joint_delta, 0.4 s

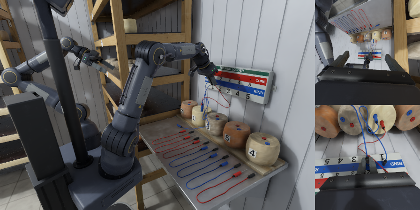R joints -23 30 -28 63 -20 56 24, 647 -295 1183, 54 -21 -82, 36 93 0, 10. L joints -31 -39 8 114 4 64 -17, 230 104 1292, 52 -63 -58, 77 64 0, 110. Torso joints 519. Base. Camera -213 -681 1404, 67 65 -36, 68 -73 -5

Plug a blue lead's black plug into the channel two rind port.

R531535510442519513481490 B500500500
